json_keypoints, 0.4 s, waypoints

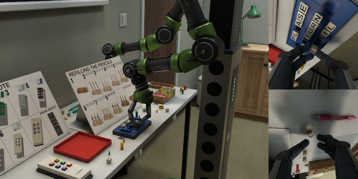R 477 -105 46, -26 -23 -94, 23 -96 17, 18, tips 0 -19 146, 12 17 147, -12 17 146. L 172 263 55, 8 34 -94, -89 -40 -22, 5, tips 0 12 145, 12 -14 147, -12 -5 145. Base. Camera -381 1338 604, 44 -84 -31, -88 -47 1
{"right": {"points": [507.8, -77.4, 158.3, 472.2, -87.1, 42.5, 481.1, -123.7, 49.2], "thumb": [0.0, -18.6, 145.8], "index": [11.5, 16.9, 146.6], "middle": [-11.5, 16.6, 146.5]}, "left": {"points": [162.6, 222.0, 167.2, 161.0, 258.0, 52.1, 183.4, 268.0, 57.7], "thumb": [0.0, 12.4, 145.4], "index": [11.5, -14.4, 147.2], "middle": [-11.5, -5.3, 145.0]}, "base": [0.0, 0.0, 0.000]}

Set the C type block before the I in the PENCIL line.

{"right": {"points": [507.5, -76.1, 152.4, 471.9, -85.4, 36.5, 480.9, -122.6, 43.3], "thumb": [0.0, -18.8, 145.6], "index": [11.5, 17.7, 146.7], "middle": [-11.5, 17.0, 146.6]}, "left": {"points": [161.4, 222.2, 162.6, 162.1, 259.3, 48.1, 179.9, 267.3, 52.5], "thumb": [0.0, 8.4, 143.6], "index": [11.5, -8.0, 145.2], "middle": [-11.5, -5.4, 145.0]}, "base": [0.0, -0.1, 0.000]}
